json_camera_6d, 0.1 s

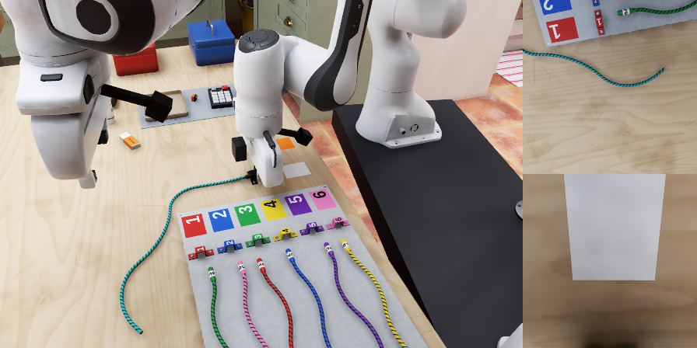R -4 -7 923, 0 77 63, 28 61 -74, 8. L -218 -26 584, 0 78 63, 11 63 -77, 80. Camera 592, 0 -78 -63
{"right": {"position": [-0.004, -0.007, 0.923], "rotation": [0.959, -0.180, 0.218, 0.283, 0.606, -0.743], "gripper": 0.008}, "left": {"position": [-0.218, -0.026, 0.584], "rotation": [0.994, -0.066, 0.083, 0.107, 0.628, -0.771], "gripper": 0.080}}

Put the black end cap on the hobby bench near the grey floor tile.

{"right": {"position": [0.001, -0.008, 0.923], "rotation": [0.959, -0.179, 0.218, 0.282, 0.606, -0.744], "gripper": 0.000}, "left": {"position": [-0.217, -0.026, 0.584], "rotation": [0.994, -0.066, 0.083, 0.106, 0.628, -0.771], "gripper": 0.080}}
